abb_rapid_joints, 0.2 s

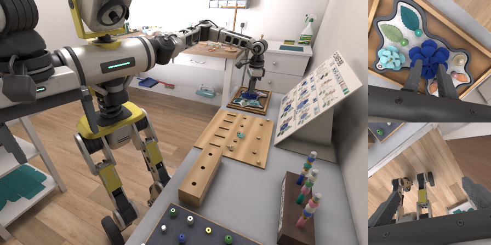R joints -21 131 41 115 -51 86 -135, 352 -247 238, 0 0 -100, 0 -100 0, 110. L joints 56 104 -67 92 -82 80 -152, 282 594 53, 0 0 -100, -64 76 0, 26. Torso joints 377. Base. Camera 705 -268 457, -61 57 -56, 68 73 0
T_ROB_R: MoveAbsJ [-21.0,130.6,41.1,114.6,-50.6,85.6,-134.9], vmax, fine, tool0;
T_ROB_R: g_MoveTo 110.0;
T_ROB_L: MoveAbsJ [56.0,104.5,-66.6,91.6,-82.4,80.0,-151.7], vmax, fine, tool0;
T_ROB_L: g_MoveTo 26.5;
Set_torso [376.9];
Set_base [0.0,0.0,0.0];

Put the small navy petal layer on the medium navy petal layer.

T_ROB_L: MoveAbsJ [55.9,104.4,-66.9,91.6,-82.3,79.6,-151.7], vmax, fine, tool0;
T_ROB_L: g_MoveTo 24.1;
